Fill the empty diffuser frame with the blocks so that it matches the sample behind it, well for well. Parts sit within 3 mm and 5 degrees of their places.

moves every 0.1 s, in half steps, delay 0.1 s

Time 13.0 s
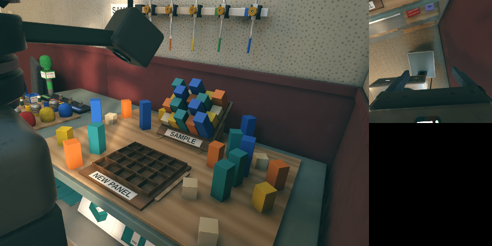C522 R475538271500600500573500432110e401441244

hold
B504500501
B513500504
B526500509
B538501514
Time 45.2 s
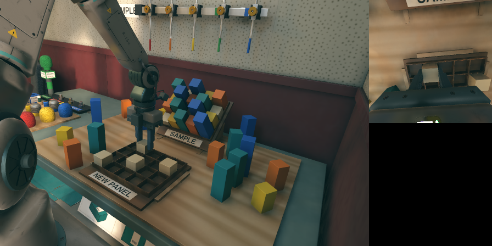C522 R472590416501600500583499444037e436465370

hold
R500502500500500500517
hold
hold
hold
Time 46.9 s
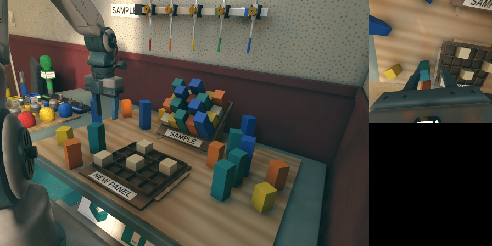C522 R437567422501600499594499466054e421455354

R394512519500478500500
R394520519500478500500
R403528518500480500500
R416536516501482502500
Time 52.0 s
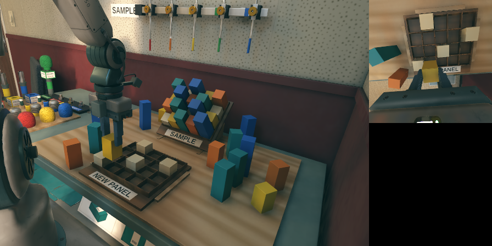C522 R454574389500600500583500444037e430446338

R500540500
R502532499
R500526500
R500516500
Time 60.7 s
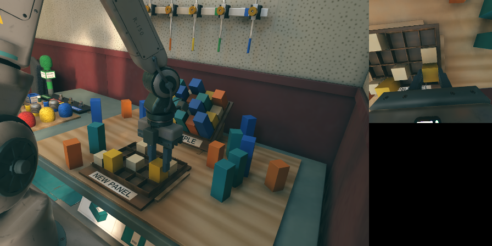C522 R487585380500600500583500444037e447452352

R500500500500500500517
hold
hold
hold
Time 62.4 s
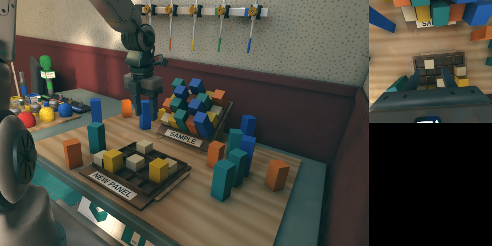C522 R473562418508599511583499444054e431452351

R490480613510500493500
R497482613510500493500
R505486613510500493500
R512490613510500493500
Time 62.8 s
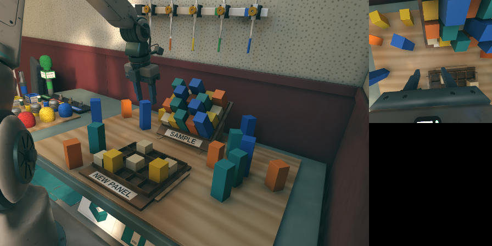C522 R470558442513598517582500443054e427460362

R520496615510500493500
R525502614511500495500
R529512611511500495500
R534520607512500492500
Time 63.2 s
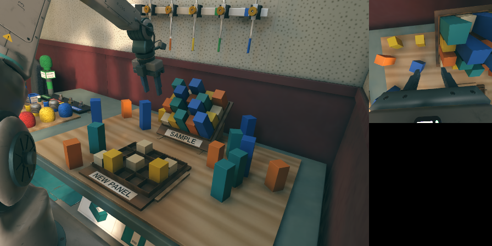C522 R473557467517596524582500443054e429472376

R534536603510500493500
R533552594508500494500
R527570571507498495500
R520576547508498497500
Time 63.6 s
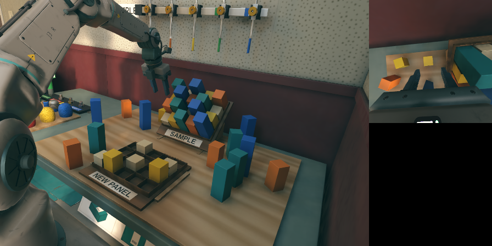C522 R480564488521593529582499443054e436492390

R511566524e505550521
R506550508e496532512
R501530502e497516507
R500512500e499504503
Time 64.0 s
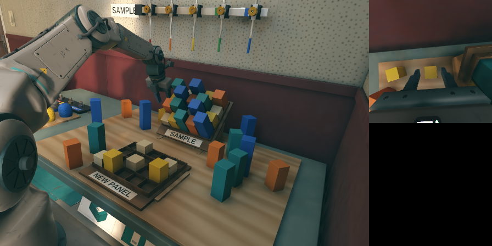C522 R483578495522592532583500444054e439504396

hold
hold
hold
R503514501
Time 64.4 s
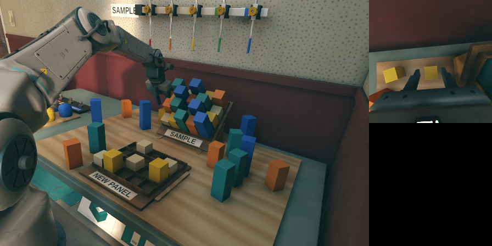C522 R483580495522592532583500444054e439504396

R506530501
R503536501
R500530500
R500520500
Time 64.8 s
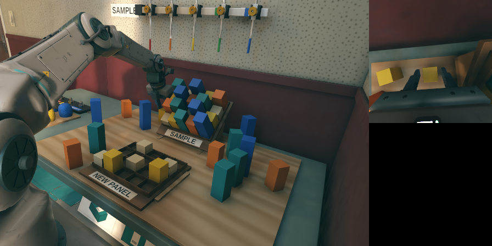C522 R483585495522592532583500444054e439507397

R500510500
R500502500
R500500500500500500468
hold
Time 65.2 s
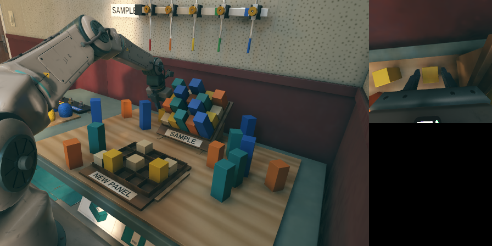C522 R483587495522592532583500444054e439508397

R502500499
hold
hold
hold
R499474498
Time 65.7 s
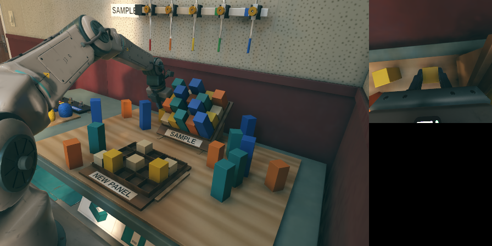C522 R483587495522592532583500444037e439508397

R498444497
R496412491500496500500
R496398483500490500500
R490392471500484500500
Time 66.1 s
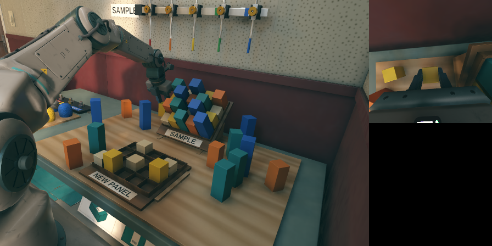C522 R483577494522592533583500444037e439502395

R486396459500478500500
R482410445497470499500
R479426434497464499500
R479446430498460501500
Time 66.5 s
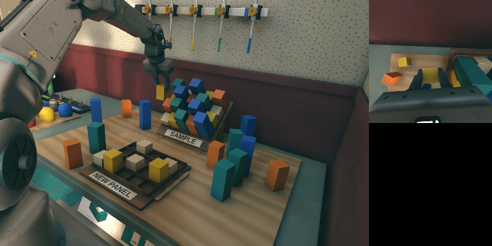C522 R480556486516592536591500459037e438483385

R478462428500460500500
R478478428500460500500e509436436
R474488430498460501500
R474496430498460501500
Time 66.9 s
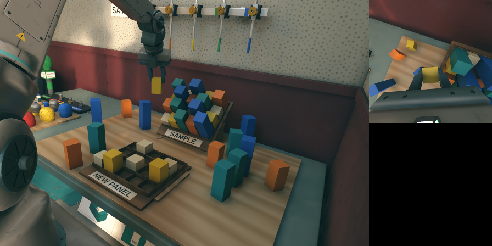C522 R475547471505592539599500487037e440465371

R479502430498462501500
R476508426500462500500
R475512428500460500500
R475516428498460501500
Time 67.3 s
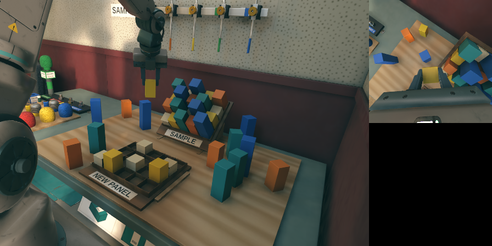C522 R470547456494592539599500516037e444456358

R478520428498460501500
R478524428499460498500
R478526428499460498500
R476532426498460501500
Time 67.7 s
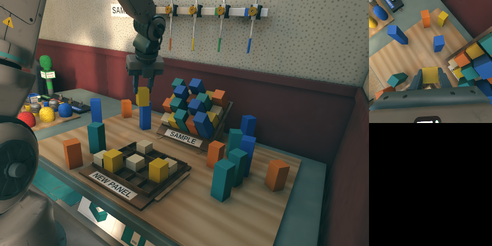C522 R465551441483592535590500544037e448451349

R476536426498460501500
R476540426500460500500
R478542428500460500500
R479546434500464500500e506500498
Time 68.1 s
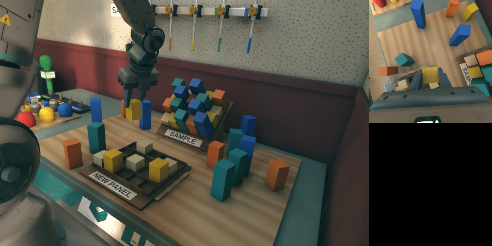C522 R460558425474592529573500568037e451449344

R483546444498470501500
R488544465499480498500
R496540483499490498500
R499526496
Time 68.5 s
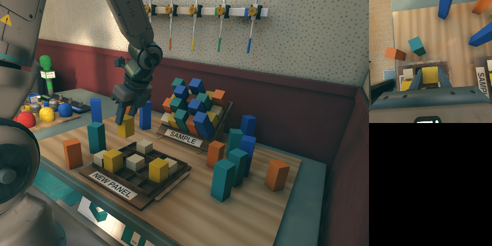C522 R456568413468592522557500582037e453449344

R502512499
hold
hold
R500500500
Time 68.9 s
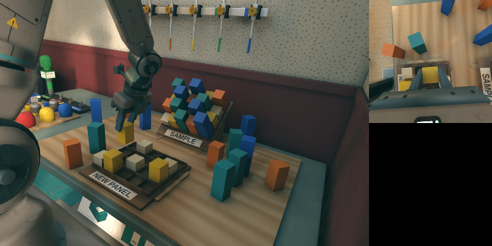C522 R456572413468592522556500583037e454450346

hold
R498500501
R497506502
R496514505501500502500
R496528505
R499540503
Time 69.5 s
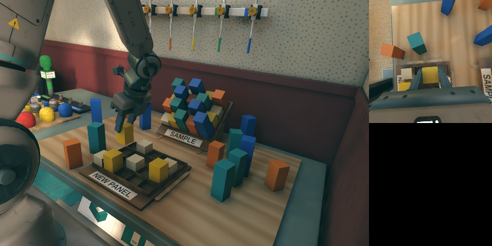C522 R455573413468592522556500583037e455451348

R502542499
R502538499
R500532500
R500526500
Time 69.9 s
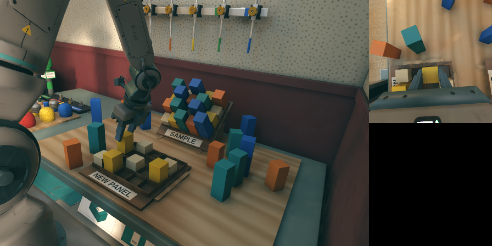C522 R455581414467592522556500583037e458455353

R500514500
hold
hold
R499504498499500498517
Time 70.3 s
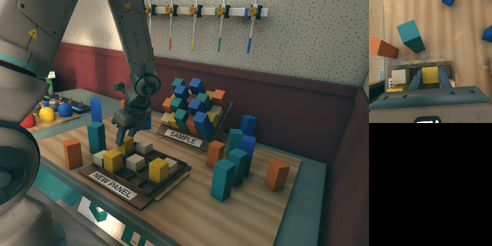C522 R455584414467592522556500583037e460456355

hold
hold
hold
R501486502
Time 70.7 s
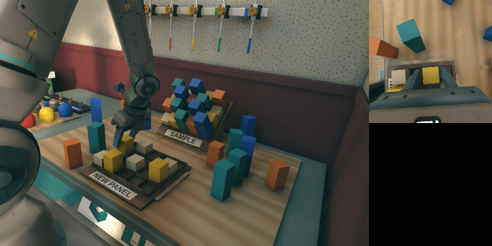C522 R455585414468592522556500583054e460457355

R501464504
R501446519501508502500
R501436548501520502500
R501440577501530502500
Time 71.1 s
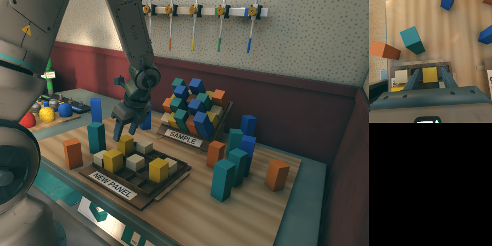C522 R455579415468592523558500582054e457454352

R501452594501534502500
R502466598502536503500
R504474599504538502500e472518536
R503478597503538501500
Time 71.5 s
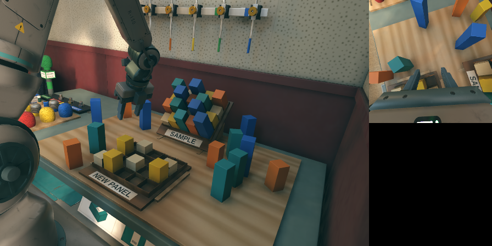C522 R456568433473591530575500566054e452454354

R502480598503538501500
R503486597504540502500
R503488597504540502500
R503492597503538501500
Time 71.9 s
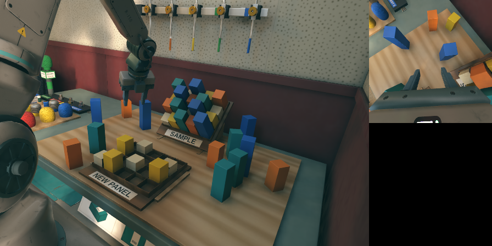C522 R456564454482591538591500542054e445460363

R503494597504538499500
R505498596504538499500
R505500596504538499500
R505506596504538499500
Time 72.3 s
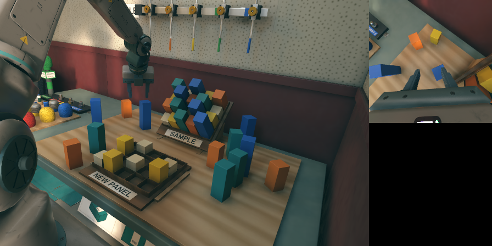C522 R457563475493590544599500515054e437469375

R503510597504538499500
R505516596504538499500
R505524596504538499500
R505536589504536499500
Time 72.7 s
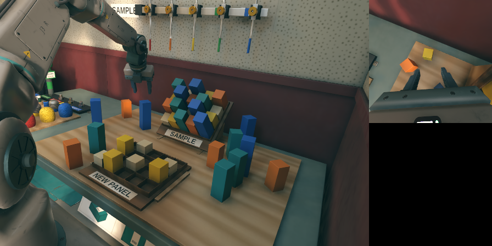C522 R458565495506589546599500488054e430487388

R504550577504532499500
R503554554503522501500
R500550529503512501500
R501532512
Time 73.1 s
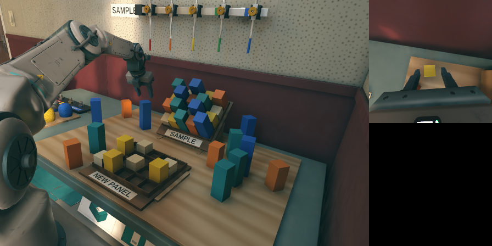C522 R459575511516588544594500466054e433514399

R499516503
R501506502
hold
hold
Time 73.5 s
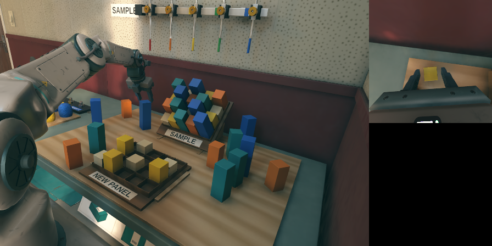C522 R459580513517588545593500464054e434519400

R500498500
hold
R500498500
hold
hold
R502498499
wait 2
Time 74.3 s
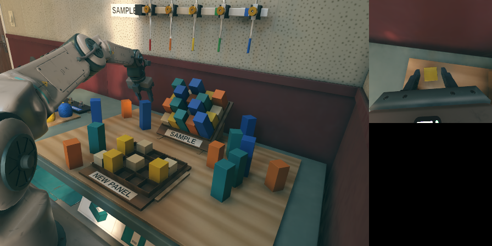C522 R459580513517588545593500464054e434519400

R500514500
R501526502500498500500
R501532502
R501526502
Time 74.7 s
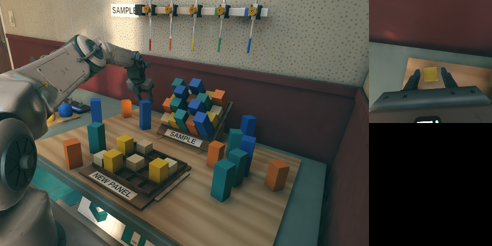C522 R459582513517588545593500464054e435520400

R500518500
R500508500
R500502500
R500500500500500500468
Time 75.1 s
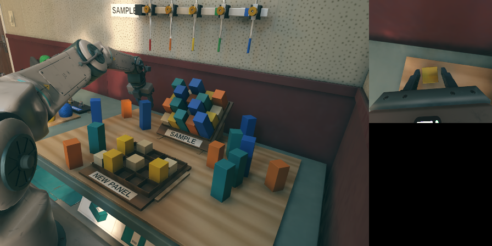C522 R459586513517588545594500465054e435522400

hold
hold
hold
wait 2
R500474500
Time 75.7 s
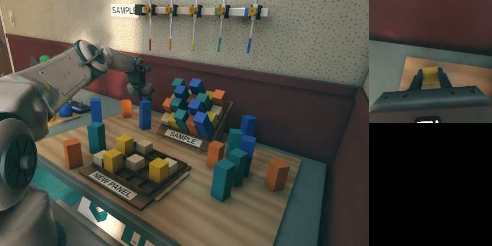C522 R459586513517588545594500465037e435522400

R501446497
R504414488500496500500
R506402474500492500500e479414480
R513400455500484500500e475388466
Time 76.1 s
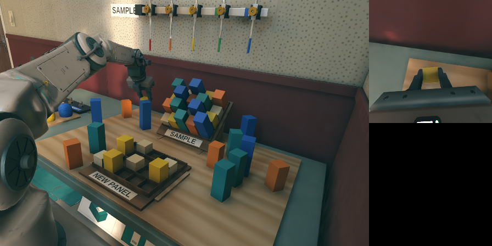C522 R459577512516588545594500466037e434516399

R518410437499478498500
R524426421498472501500
R526442410498468501500
R529458400498466501500
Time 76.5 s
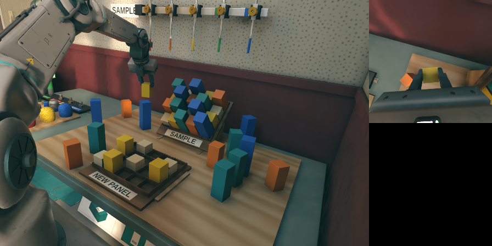C522 R462557500509587548598500481037e431490389

R529470393497464499500
R530480392497462499500
R529488390497460499500
R531496389500460500500
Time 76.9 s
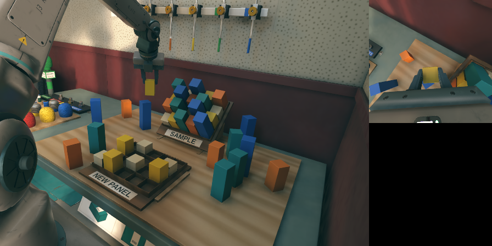C522 R469550476495588548599500510037e442464369

R531502389498460501500e547452434
R531508389498460501500e541462443
R529514390497462499500
R532518391497462499500
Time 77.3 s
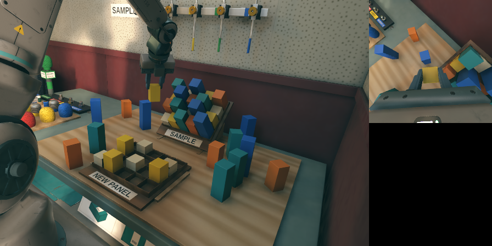C522 R474550455483587545594500535037e449457359

R532520391498460501500
R532524391498460501500
R530528392500462500500
R529534393500462500500
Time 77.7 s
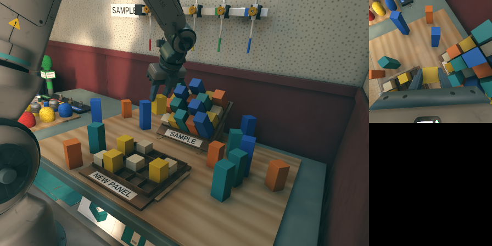C522 R481554432471588539580500560037e457452349

R528540396497464499500
R526544407497468499500
R521548425500474500500
R514546454500484500500
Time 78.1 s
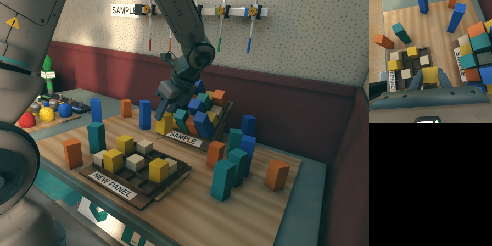C522 R487563409462588529560500580037e466452344

R505542479500492500500
R501528494
R502514499499500498500
hold
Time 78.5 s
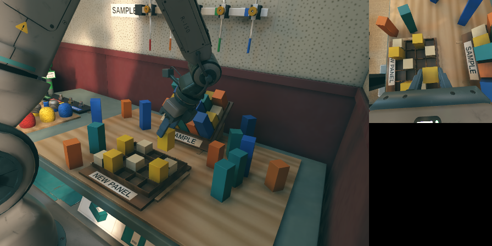C522 R489570404460588527555500583037e469454347

hold
hold
R499506503
R499514506e501510516
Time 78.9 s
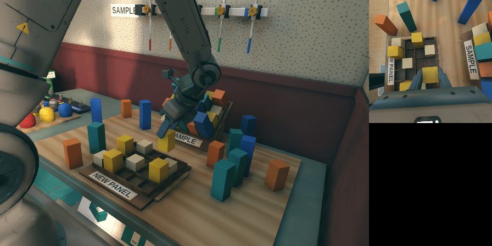C522 R489571404461588527556500583037e469454347

R499530506
R499540503
R500542500
R502536499
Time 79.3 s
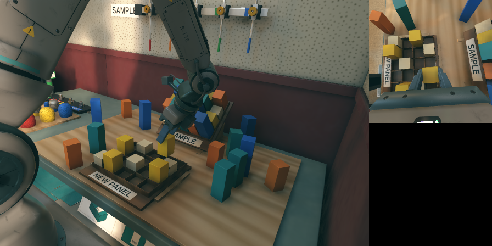C522 R488576405460588527555500583037e470457350

R500530500
R500526500
R500516500
hold
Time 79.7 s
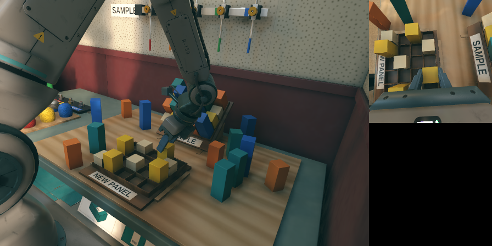C522 R488583405460588527556500583037e474460354

hold
R500504500500500500517
hold
hold
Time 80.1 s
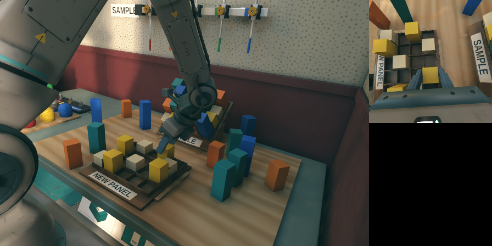C522 R488584405460588527556500583054e474461354

hold
R501486502
R499464503
R491446518500502500500
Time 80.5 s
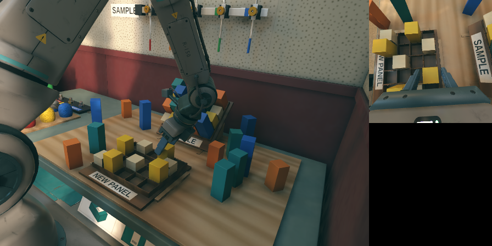C522 R488583405460588527556500583054e474461354

R476438543499506498500
R462444569499508498500
R454454585499510498500
R451466592499512498500e459502525
